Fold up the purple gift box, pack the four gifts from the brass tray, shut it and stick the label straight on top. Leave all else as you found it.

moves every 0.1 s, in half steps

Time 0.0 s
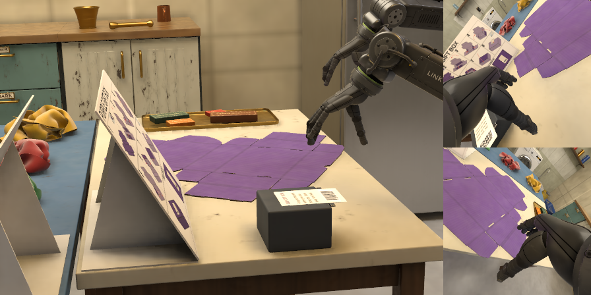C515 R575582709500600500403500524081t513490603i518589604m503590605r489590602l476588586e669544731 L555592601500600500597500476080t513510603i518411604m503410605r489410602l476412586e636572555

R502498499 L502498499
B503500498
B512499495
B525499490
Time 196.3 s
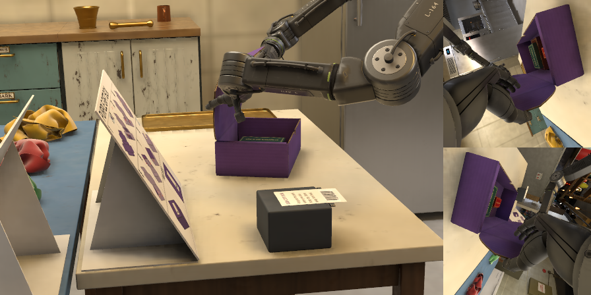C515 R514581721418547468536500407049t512508604i518570606m503569605r490570602l477571591e601518768 L498581646437548561430500428050t513493605i518430606m503430605r490430602l477428592e577555576

R525498474500518500500t501502500 L532498515503482501500
R524498469500522500500 L534498518501478502500t500496500
R523498466500524500500t499506501 L533498524500474500500t499493500e534510480
R520498460498528501500t499509501 L533498528500472500500t498490500e531508481
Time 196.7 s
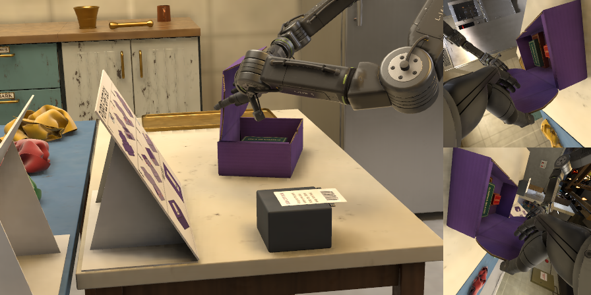C515 R517581717414547479524500403055t514502604i518570606m503569605r490570602l477571591e606518771 L503581648429547553440499420056t514498604i518430606m503430605r490430602l477428592e584558572

R515500460500530500500t498511501 L530498532502472499500t498488500
R513502459500532500500t499511500 L527500531502470499500t499488500
R507500462500532500500t500510500 L522500534500466500500t500490500
R505500461500534500500 L518500534501464502500t500492500
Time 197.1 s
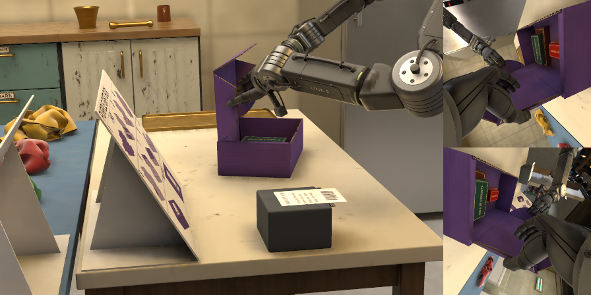C515 R519581711412547495506500400047t512510605i518570606m503569605r490570602l477571591e611524772 L507581652421548539455500411047t512490604i518430606m503430605r490430602l477428592e588560570

R503500462500536500500 L518498534501464502500
R502500465499536503500 L514496531503464501500
R501498477499528503500t500504500 L509496522503474501500t501496500
L506498511501484502500
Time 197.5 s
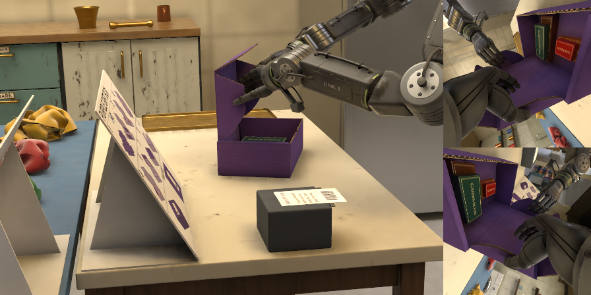C515 R519581706413547513486500401046t512511605i518570606m503569605r490570602l477571591e615536769 L509581657415547523474500403046t512488604i518430606m503430605r490430602l477428592e594565575

Rt501503499 L502498504t501497500
Rt501502500i500498500m500497500r500497500l500496500 Lt500498500i500502500m500503500r500503500l500503500
R502498499500500500500t500500499i500496500m500495500r500495500l500494500 Lt499500500i500504500m500505500r500505500l500506500
Ri500496500m500495500l500494500 Li500504500m500505500r500505500
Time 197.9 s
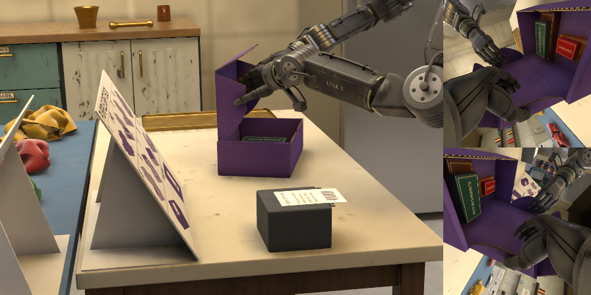C515 R519581706413547515483500401045t513511605i518569606m503568605r490569602l477569592e615538768 L509581657414547521477500403045t513489605i518431606m503431605r490431602l477430592e595567577

Ri500495500m500495500r500495500l500494500 Li500505500m500505500r500505500l500506500
Rt500501500i500495500m500495500r500495500l500494500 Lt500499500i500505500m500505500r500505500l500506500
Ri500494500m500495500r500495500l500494500 Lt500499500i500506500m500505500r500505500l500506500
Ri500494500m500495500r500495500l500495500 Lt500499500i500506500m500505500r500505500l500505500
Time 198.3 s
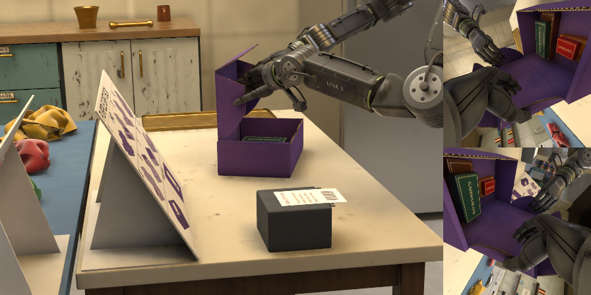C515 R519581706413547515484500401041t513508604i518563606m503562605r490563602l477561591e615538768 L509581657414547521477500403041t513491605i518437606m503438605r490438602l477438592e595567577

Ri500494500m500495500r500495500l500495500 Lt500499500i500506500m500505500r500505500l500505500
Ri500494500m500495500r500495500l500495500 Li500507500m500505500r500505500l500505500
Ri500494500m500495500r500495500l500495500 Li500507500m500506500r500505500l500505500
Ri500494500m500495500r500495500l500495500 Li500507500m500506500r500505500l500505500
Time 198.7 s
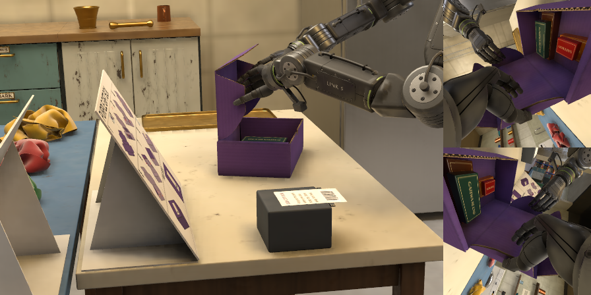C515 R519581706413547515484500401035t513508604i518555606m503555605r490557602l477555592e615538768 L509581657414547521477500403035t513492605i518445606m503444606r490444602l477444592e595567577

Ri500493500m500495500r500495500l500496500 Li500507500m500506500r500505500l500505500
Ri500493500m500495500r500495500l500496500 Li500507500m500506500r500505500l500505500
Ri500493499m500495500r500495500l500496500 Li500507500m500506500r500505500l500505500
Ri500493499m500495500r500495500l500496500 Li500506499m500506500r500505500l500505500
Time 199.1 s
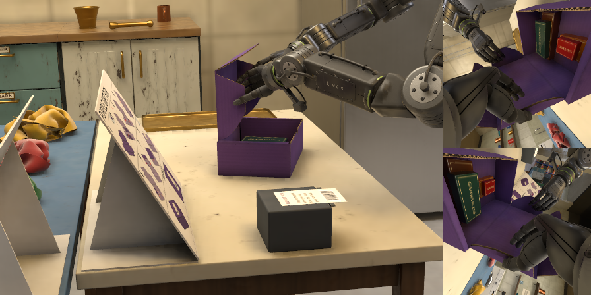C515 R519581706413547515484500401028t513508604i518547606m503549605r490550602l477550592e615538768 L509581657414547521477500403027t513492605i518453606m503452606r490450602l476450592e595567577

Rm500495500r500495500l500495500 Lm500506500r500505500l501505500
Rt500505500i500498500r500495500l500495500 Lt500486499i499506498m500502499r500509500l501507500
Rt500515499i500497498m500499498r500493500l500495500 Lt501473495i498510495m500503496
Rt501527495i499491495m500497497 Lt503463489i498515492m500505495
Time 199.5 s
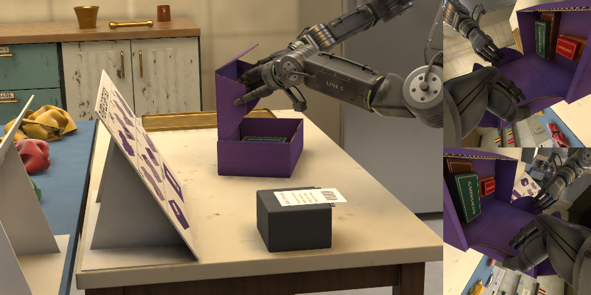C515 R519581706413547515484500401022t513509604i518542605m503544605r490544602l477544592e615538768 L509581657414547521477500403016t513488605i518460605m503457605r490458603l477457592e595567577

Rt503537489i499486492m500494496 Lt503467488i499514492m501506496l500501500
Rt503533488i499488493m500494497 Lt503472488i499515492m501509498r500501500l500501500
Rt503528488i499486493m501491497r500498500l500498500 Li498518489
Rt502525489i498482491 Lt502474488i497520488m501508498
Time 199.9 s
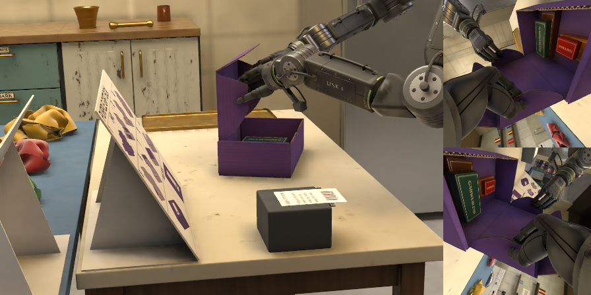C515 R519581706413547515483500401000t514528602i517538603m503538602r490540602l477541592e615538768 L509581657414547521477500403000t514474603i517464603m503463602r490461603l477460592e595567577

Rt502526488i497479488m501492498 Lt502471487m501508497
Rt502528486m502491497 Lt503470486
Rt503530486 Lt503469485
Rt503531485
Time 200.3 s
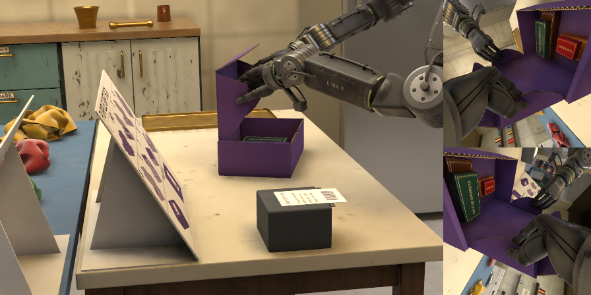C515 R519581706413547515484500401000t514526603i518536603m504536604r490538602l477540592e615538768 L509581657414547521477500403000t514474603i517465603m504465603r490462603l477460592e595567577

hold
Li497517489m501508495
R510506497500502504500t502526488i497485491m501494496 L510504497501500502500t502473489i498513492m501506496
R525514496503508510500t501523491i498487493m501495497 L522514495503496510500t501477491i498512493
R536522495504510516500t501521493i498488494 L535524493504496516500t501479493i498511494m501505497
R542530494503506519500t501519494i498487493m501496498 L541532492505496518500t501481493
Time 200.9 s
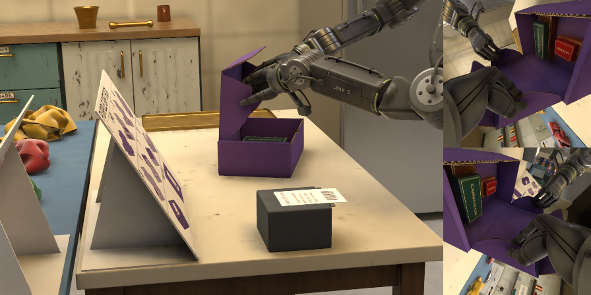C515 R522583706411543518481501402000t513525604i517536603m503535603r490538602l477540592e620543767 L512583657412543520478500402000t513475604i517464603m503465603r490462603l477460592e599568576

R539536493504504520500t501519494i498489494 L540536490504498520500t501482494
R537540492504502520500t501519494i499491495m501497499 L537542492504498520500t501483495i498510495m501504498
R534544491504500520500t502518494 L532546492504500520500
R530546493504500520500 L530548493504500520500t502483495i498509495
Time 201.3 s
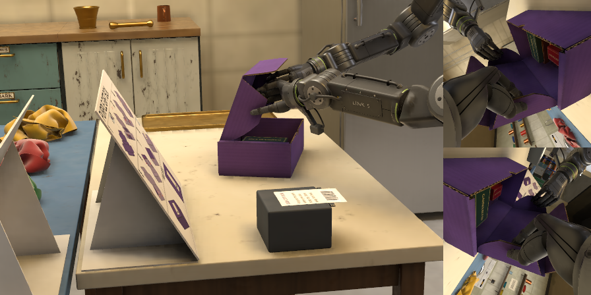C515 R528588705407532520479500402000t513525604i517536603m504535604r490538602l477540592e632555761 L518589656407531520479500402000t512476604i517465603m504465603r490462603l477460592e606569573

R525542496504500516500t502517494 L524542494504500516500i498508496
R517528498503502510500
hold
hold
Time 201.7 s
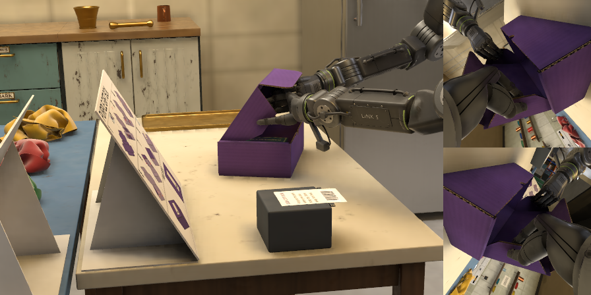C515 R531593704405524520479500402000t512525604i517536603m504536604r490538602l477540592e640563753 L521593655405524520479500402000t512476604i518465603m504466603r490462603l477460592e608568571

Rt503516495i499491495 L500502500
hold
Rt502512497i499493497m500497498 Lt504484495
Rt500504499i500498499m500499499
Rt499500500i499500500m500501500l500501500
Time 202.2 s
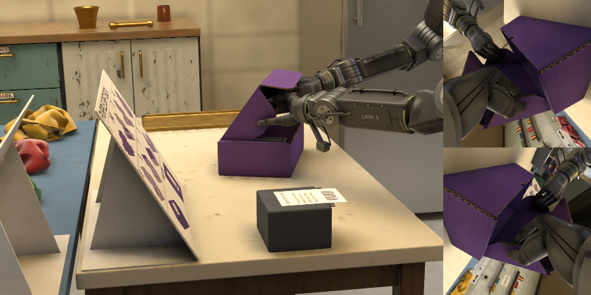C515 R532593704405524521479500402000t512524604i518536603m503535604r490538602l477540592e640563753 L521594655405524520479500402000t513476604i518465603m504466603r490462603l477460592e608568571

Rt500499499i499502500m500502500r500502500l500502500 Lm501504497
Rt500499499i499503500m500503500r500503500l500503500
Rt501499499i500503500m500503500r500504500l500503500
Rt501497500i500509501m500508501r500507500l500507500
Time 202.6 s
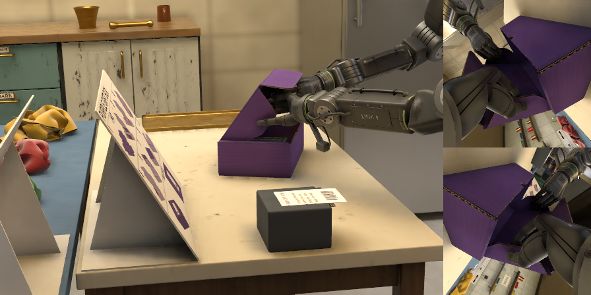C515 R531594704405524521479500402005t512520604i517538603m504538604r490541602l477543592e640563753 L521594655405524520479500402000t513476604i518465603m504466603r490462603l477460592e608568571

Rt501497501i500513502m500511501r500510500l500511500
Ri500512502m500512501r500508500
Rt501501500i500508501m500509501r500508500l500508500
R504502498
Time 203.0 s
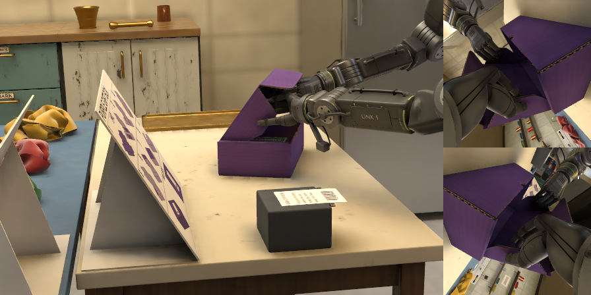C515 R531593704405524521479500402022t513517605i517551605m504551605r490551602l477554592e640563753 L521594655405524520479500402000t513476604i518465603m504466603r490462603l477460592e608568571

R518512495t501502500i501502500 Lt504484495m501505497
R537524492t500502500
R561524488t500503500 Lt505484495
R578516493t501504500
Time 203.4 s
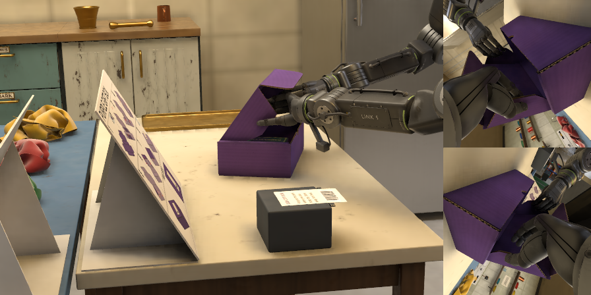C515 R536597703405525521479500402023t512517605i518553605m504553605r490554602l477556592e646565751 L521594655405524520479500402000t513476604i518465603m504466602r490462603l477460592e608568571

R578504532
R566494574t500496500i500505500m500506500r500505500l499505500
R550476596496506493500t499489500i500511500m500511500r500510500l499510500
R532454592493514483500t499484500i500516500m500516500r500512500l500515500
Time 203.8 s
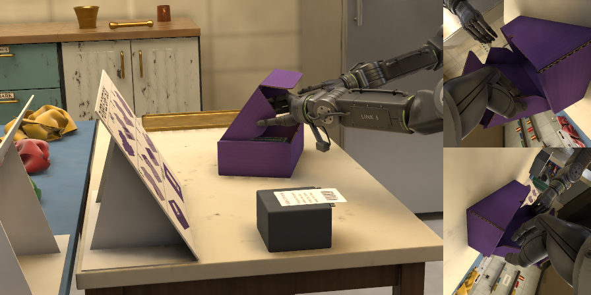C515 R548596712406526521478500402029t513516605i518558605m504558605r490558602l477560592e659561754 L521594655405524520479500402000t513476604i518465603m504466603r490462603l477460592e608568571

R509424570488526468500t500486500i500515500m500515500r500514500l501512500
R489402549481538456500t500492500r500511500
R481394533478546449500t500498500m500504500
R482400521476552445500t500502500l500501500
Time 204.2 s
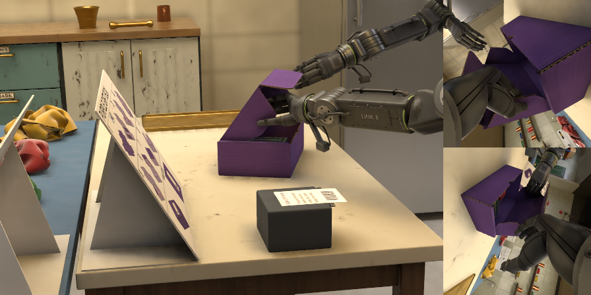C515 R548582722419548534460497409057t512503605i518572605m504573605r490573602l478572592e650544772 L521594655405524520479500402000t513476604i518465603m504466602r490462603l477460592e608568571

R478414498473556453500
R475428475472560463500l499501500
R470436459471564470500l499501500 Lt505483495m501506496
R467440454472564472500l499501500e379558428
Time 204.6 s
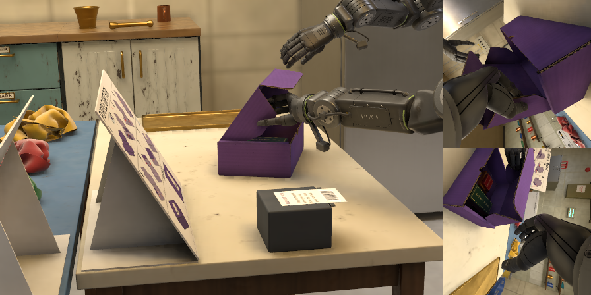C515 R545570721448572547430497428055t512505605i518573605m504572605r490573602l477574592e635545770 L521594655405524520479500402000t513476604i518465603m504466602r490462603l477460592e608568571

R470450455474554477500l500501500e364476474
R477464465480542483500e364384520
R483472480483536489500e377326542
R486478491483534489500e401328527
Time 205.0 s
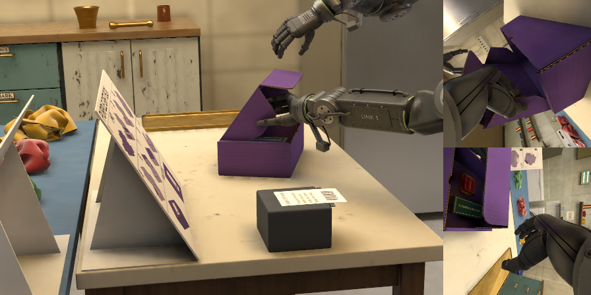C515 R541563714471582548413498450055t512505605i518573605m504572605r490573602l477575592e612534769 L521594655405524520479500402000t513476604i518465603m504466602r490462603l477460592e608568571

R485482490471534488500e429364508
R483486480456536489500e454402499
R482490471443538490500e477446499
R482494466435540491500e494484501
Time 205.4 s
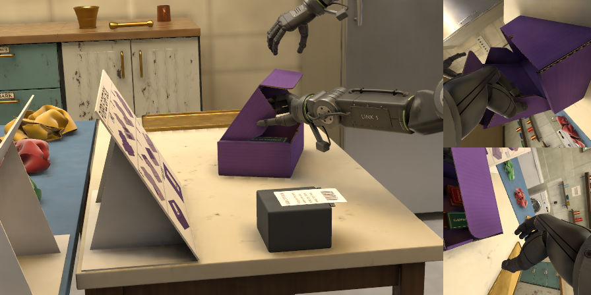C515 R539561711485593534404495471055t512505605i518573605m504572605r490573602l477575592e602515770 L521594655405524520479500402000t513476604i518465603m504466602r490462603l477460592e608568571

R484498465432540491500e502508499
R482498466431540493500e507518501
R482500466431540493500
R484500465431540493500
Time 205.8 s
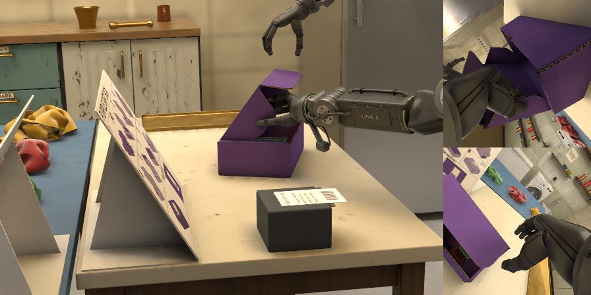C515 R536561703494600496400494497055t512505605i518573605m504572605r490573602l477575592e603516770 L521594655405524520479500402000t513476604i518465603m504466602r490462603l477460592e608568571

R485504463435538493500
R486508460443534494500e508550489
R487518453457524495500e495550478
R486530444476514497500e480546466
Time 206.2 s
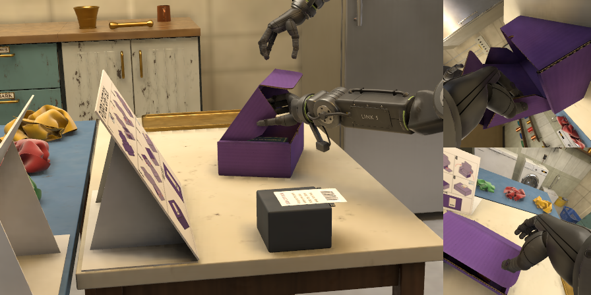C515 R533563696494593464402501518055t512505605i518573605m504572605r490573602l477575592e604524768 L521594655405524520479500402000t513476604i518465603m504466602r490462603l477460592e608568571

R489528449e473532467
R494518467498502501500
hold
R503502496 Lt506483495
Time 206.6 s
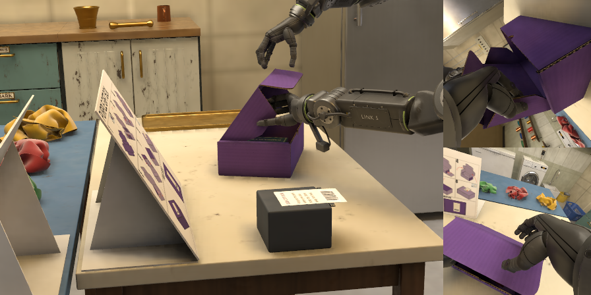C515 R531566689494591460402502521055t512505605i518573605m504572605r490573602l477575592e601528764 L521594655405524520479500402000t513476604i518465603m504466602r490462603l477460592e608568571

hold
hold
R501516502
R501530502 Lt504487496i498506497m501504497
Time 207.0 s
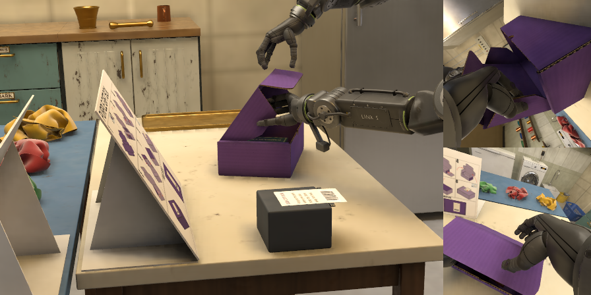C515 R531567689493591460402502521055t512505605i518573605m504572605r490573602l477575592e601529764 L521594655405524520479500402000t514476604i518465603m504466602r490462603l477460592e608568571

R501536502 Lt501496499i499502499m500501499
R501530502501500502500 L502502499t500501500i500499500m500499500r500499500
R501520502 L514512497t500501500r500498500l500498500
R502512499 L529520494t501501500i501497501m500498500r500497500l500497500
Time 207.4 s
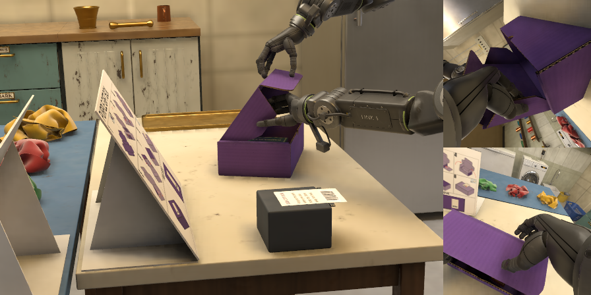C515 R531572689493591460402502521055t513505605i518573605m504572605r490573602l477575592e602531763 L521594655405524520479500402001t513480605i517466602m504465602r490461602l477460592e608568571

R502504499 L553522488t501500499i501496502m500497500r500497500l500496500
Rt500501500 L568514480t501503500i502489503m500491501r500493500l500494500
L561504452t500503500i501484503m500489501r500490500l500488500
Rt500501499 L540496422t499501500i500485502m500488502
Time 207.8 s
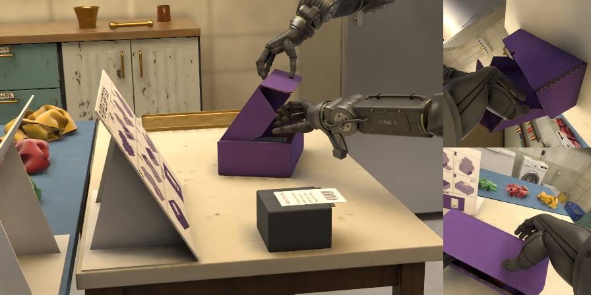C515 R531573689493592460402502521054t513506605i518573605m504572605r490574602l477575592e602532763 L530597652405525520479500402008t514482604i518461604m504460603r490456602l477454592e616567567

L518492396t499498500i500489500m500490502r500492500l500492500
Rr500499500 L507488388500498496500t499495500i499493500m500493502
L505478402499492485500t500495500
L510470425496484475500t500495500
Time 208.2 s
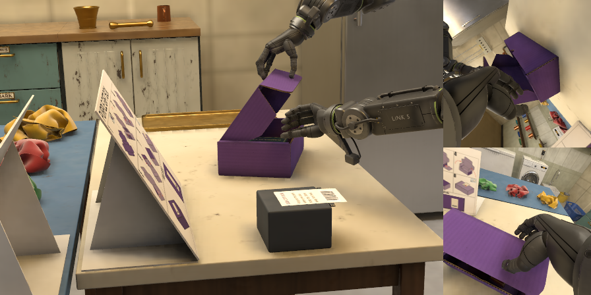C515 R531573689493592460402502521054t513506604i518573605m503573605r490574602l477575592e602532763 L533596635406526520480500402019t513480604i518448605m504448605r490446602l477445592e616556551

Rt500501501 L516464440494480467500t500496500e582506506
L517464446493478465500e585518523
L513474459496484475500e559516521
L506488477
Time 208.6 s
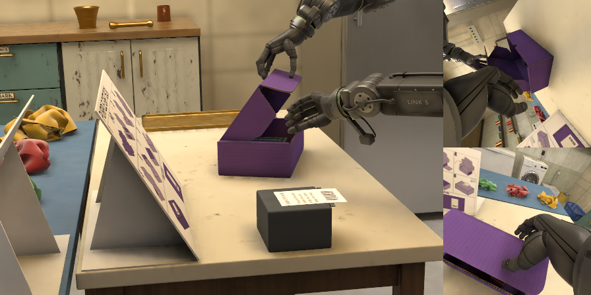C515 R531573689493592460402502521054t513506605i518573605m504573605r490574602l477575592e602531763 L536590624411545508491500400016t513475604i517447605m504447605r490446602l477444592e629556552

Rt499500500
Rr499499500
hold
R503500501
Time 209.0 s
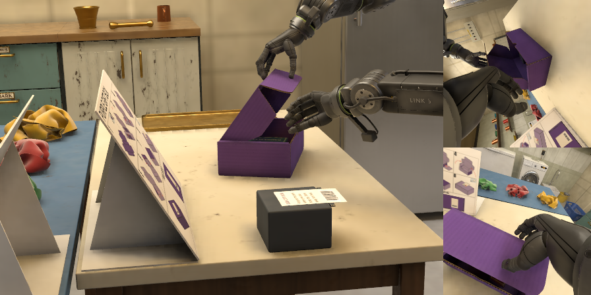C515 R531573689493592460402502521054t513506605i518573605m503573605r489573602l477575592e602531763 L536590623412547507493500400016t513475604i517447605m504447605r490446602l477444592e630557553

Rr500499500
hold
R504502503
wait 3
R505508502502500512500r500498500
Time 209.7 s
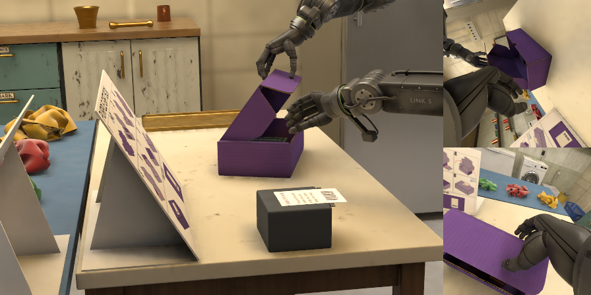C515 R531573689493592460402501521054t513506605i518573605m504573605r490574602l477575592e602532763 L536590622412547507493500400016t513475604i517447605m504447605r490446602l477444592e630557553

R509514500503500523500
R512522498505500531500t499500499 L503498501
R514524497507500535500t499502500i500496501m500497500r500499500l500497500
R514526497509500538500t500506500i500496500m500498500r500499500e534542496
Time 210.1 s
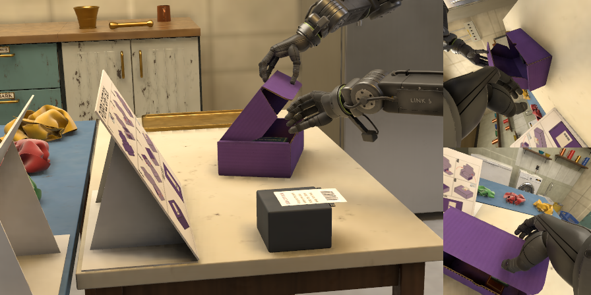C515 R532576689479591463403486521054t513506604i518572605m504572605r490572602l477574592e606536764 L536590623412547507493500400016t513475604i517447605m504447605r490446602l477444592e630557553

R516526496509500543500t500509500i500494500m500497500e538544496
R518524495511500551500l500495500e545552492
R518524495511500555500t500508500i500496500m500497500l500494500e552558486
R518524495510500553500t499507500i499496500m500496500r500499500l500494500e550556483
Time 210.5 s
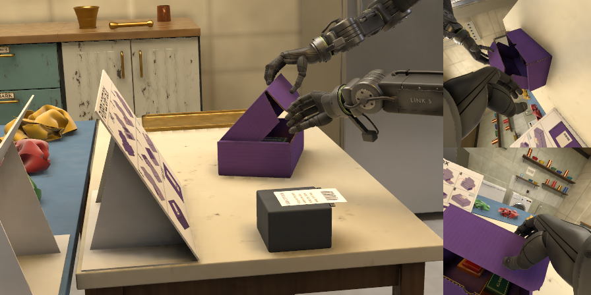C515 R534580689455584469411459519046t514511605i518568605m504570605r490572602l477568592e614544763 L536590623412547507493500400016t513475604i517447605m504447605r490446602l477444592e630557553

R516524496508500545500t499507499i499495499m500496499r500499500l499500500
R514526497507500535500t500508499i500495499m500496499r500499500l500499500
R510528497504500525500m500496499r500499500
R504530498502500517500t499504500i500496500m500497500l500499500
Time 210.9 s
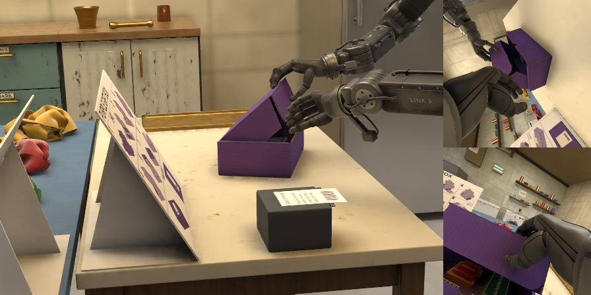C515 R535584689438573472422440517041t514514604i518566605m504568605r490571602l477567592e620551760 L536590622412547507493500400016t513475604i517447605m504447605r490446602l477444592e630557553

R502532499501500511500t499502500i500497500
R500532500501500511500t499501500i500499500m500499500
R502532499502500512500t499500500
R504530498503500514500
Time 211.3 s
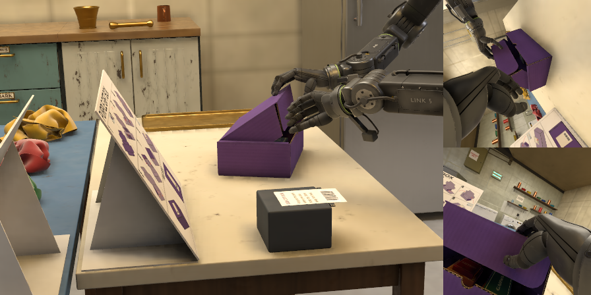C515 R535589689433569473426434516041t514513604i518565605m504567605r490571602l477567592e622555758 L536590623412547507493500400016t513475604i517447605m504447605r490446602l477444592e630557553

R508528498504500516500t499500500
R510526497505500518500i499500500
R512524498504500520500
R516522496506500524500
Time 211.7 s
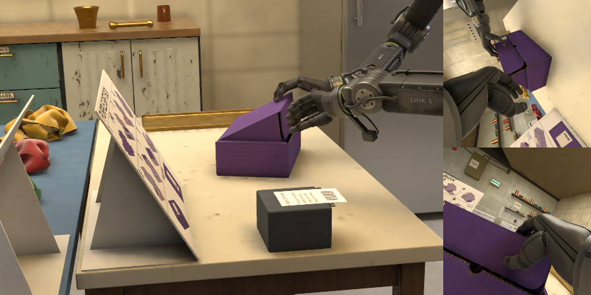C515 R537593688426563474433427514042t513512604i517566605m504567605r490571602l477567592e624558755 L536590623412547507493500400016t513475604i517447605m504447605r490446602l477444592e630557553

R518520495504500525500t499500500
R513514495503500519500
Rm500499500
Ri501500500
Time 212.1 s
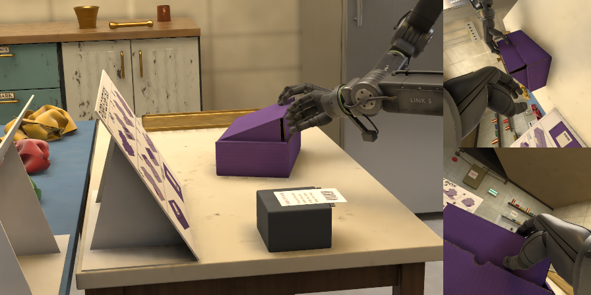C515 R539595688420555476441420513043t513511604i517566605m504568605r490571602l477567592e626561752 L536590623412547507493500400016t513475604i517447605m504447605r490446602l477444592e630557553

R502500499501500502500i501499500
hold
hold
R509498500497500486500
R515498499494500471500i499500500m500499500e504486520
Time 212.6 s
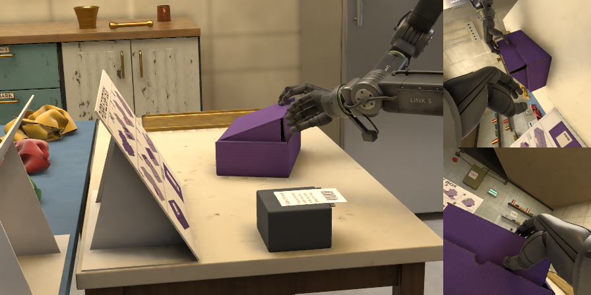C515 R539596688421556476440421513043t513511605i518566605m504568605r490571602l477567592e626560753 L536590623412547507493500400016t513475604i517447605m504447605r490446602l477444592e630557553

R519498497490498460500t500499500i500501500m500501500r500501500l500501500e502480526
R520502496491498457500t500498500i500502500m500501500r500502500l500502500e498478526
R519506497490498455500t500497500i500503500m500502500r500503500l500502500
R517510498490498455500t500496500i500503500m500502500r500503500l500503500
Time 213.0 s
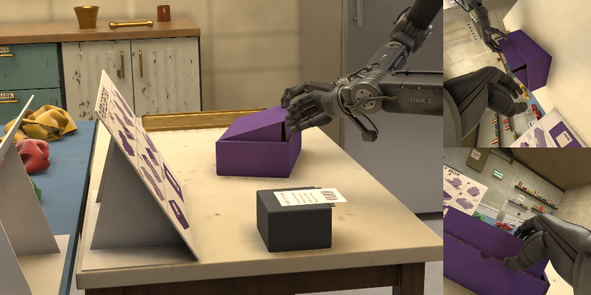C515 R542596687436572472423438516048t513510605i518569605m504572606r490573602l477570592e626557757 L536590623412546507493500400016t513475604i517447605m504447605r490446602l477444592e630557553

R514516497492500459500t500495500i500505500m500503500r500504500l500505500
R510520497492500463500r500504500l500506499
R508524498493500470500m500501499l501501500
R504524500493500474500
